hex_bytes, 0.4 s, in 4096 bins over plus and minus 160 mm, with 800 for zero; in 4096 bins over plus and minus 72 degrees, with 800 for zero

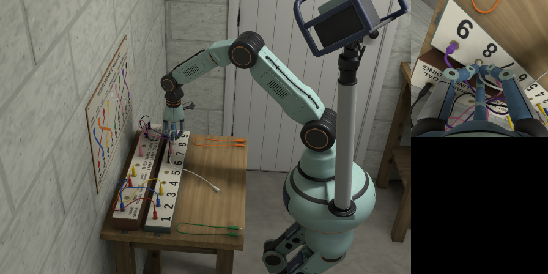R -111 1171 1670, -1 100 -3, 8 -3 -100, 1, tips 0 -9 147, 6 5 145, -6 6 146. Base. Camera 1239, 1 57 82, 100 -2 0

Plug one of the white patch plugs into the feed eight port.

7F67F67948087F4800FFF8007BC82D84D82D8427A9831842800800800
